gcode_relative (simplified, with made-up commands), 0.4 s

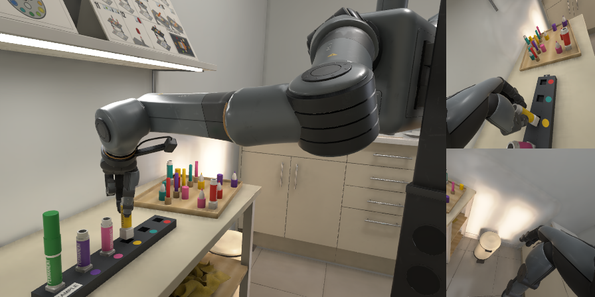R 380 -424 282, 0 -1 -100, 100 -1 0, 96, tips 17 -13 122, 29 106 123, 6 107 125, -18 107 121. L 369 495 99, 0 0 -100, -92 38 0, 11, tips 16 -32 123, 25 -59 125, 6 -60 124, -14 -42 56. Base. Camera -230 813 358, 69 -70 -18, -71 -71 4

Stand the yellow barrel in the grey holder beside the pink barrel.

T2 G91 G1 X0.3 Y-0.1 Z-2.2 A-0.7 B-1.5 C3.0 S0.1
T2 M100 (thumb) 1.5 -0.1 -0.1
T2 M100 (ring) -0.2 -1.4 -0.8
